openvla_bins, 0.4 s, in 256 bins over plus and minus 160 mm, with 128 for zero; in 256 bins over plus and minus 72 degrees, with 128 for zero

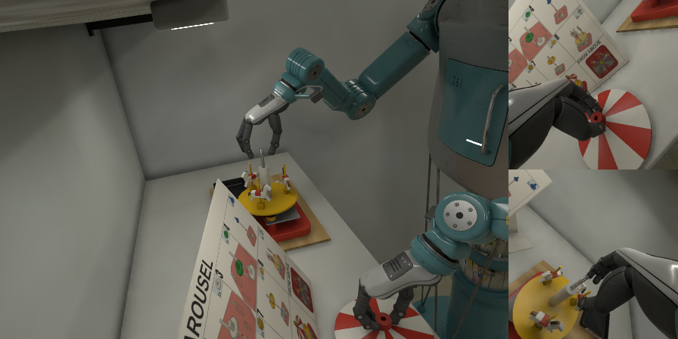R 16 -46 838, -1 91 41, -98 8 -19, 38, tips 15 20 124, 24 73 126, 6 73 126. L 214 247 569, 13 89 44, 99 -13 -2, 17, tips 14 -30 124, 24 -62 125, 7 -63 125. Base. Camera 1338, -13 -89 -44

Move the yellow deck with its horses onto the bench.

132 147 124 128 127 128 100 128 128 128 128 128 128 128 128 128 128 128 128 128 128 128 5 128 128 128 128 128 128 128 128 128 128 128 128
